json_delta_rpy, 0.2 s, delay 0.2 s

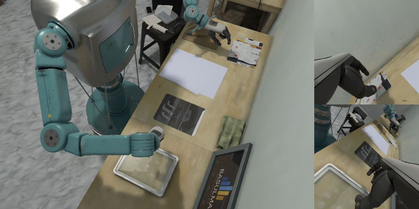R 512 -257 96, 5 -15 -99, -6 99 -16, 41, tips 15 10 118, 15 89 121, 7 44 74. L 499 392 84, 57 9 -82, -81 -13 -57, 19, tips 15 -23 124, 16 -71 125, 6 -43 75. Camera 683 -482 942, -27 40 -88, 83 56 -1

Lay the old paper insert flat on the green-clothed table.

{"right": {"position": {"x": -3.8, "y": -9.2, "z": 18.5}, "grip": 0.72, "thumb": {"thumb_x": -1.1, "thumb_y": -2.5, "thumb_z": -0.3}, "index": {"index_x": -0.6, "index_y": 5.0, "index_z": -1.9}}, "left": {"position": {"x": -5.2, "y": -0.4, "z": 24.8}, "grip": 0.61, "thumb": {"thumb_x": 0.0, "thumb_y": 10.8, "thumb_z": 0.1}, "index": {"index_x": -0.1, "index_y": -11.9, "index_z": 0.1}}}
